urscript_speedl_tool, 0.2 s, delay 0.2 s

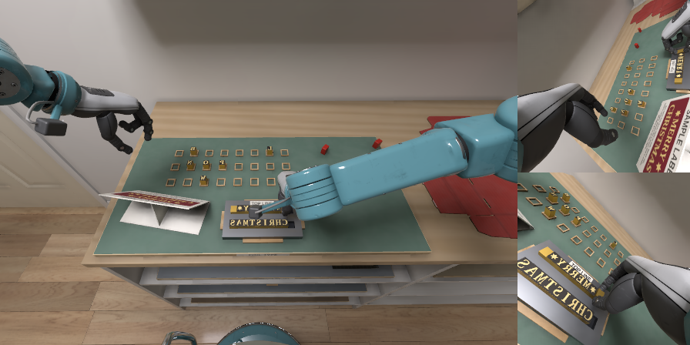R 62 471 270, -1 100 -7, -1 7 100, 4, tips 15 34 124, 15 62 126, 7 44 64. L -255 328 343, 0 100 0, -57 0 -82, 18, tips 15 -24 124, 16 -70 125, 7 -44 74. Base. Head 0 52. Camera 520, 0 78 62, 100 0 0

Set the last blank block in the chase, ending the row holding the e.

speedl(in_tool([0.011, 0.000, 0.002, -0.03, 0.00, -0.01]), a=5) # right
rq_move(255) # right
set_thumb([0.000, 0.000, 0.000]) # right
set_index([0.000, 0.000, 0.000]) # right
set_middle([0.000, 0.000, 0.000]) # right
speedl(in_tool([0.000, 0.000, 0.000, 0.00, 0.00, 0.00]), a=5) # left
rq_move(208) # left
set_thumb([0.000, 0.000, 0.000]) # left
set_index([0.000, 0.000, 0.000]) # left
set_middle([0.000, 0.000, 0.000]) # left
set_base([0.000, 0.000, 0.00])
set_head([0.00, 0.00])
